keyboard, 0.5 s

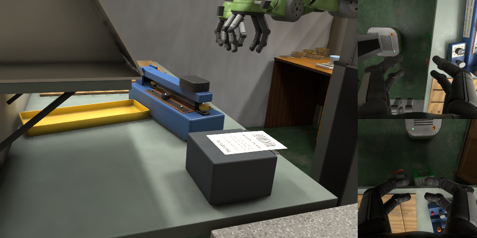R 178 137 1106, 0 100 0, 32 0 -95, 28, tips 18 -22 131, 18 22 131, -18 22 131, -18 -22 131. L 196 111 933, -1 100 0, -95 -1 -31, 61, tips 18 39 147, 18 -38 147, -18 -38 147, -18 39 147. Base. Camera 292, 2 35 94, 100 -5 0

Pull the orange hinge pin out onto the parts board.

R> a3 f1 L> a3 f1 B 102 -10 5.2
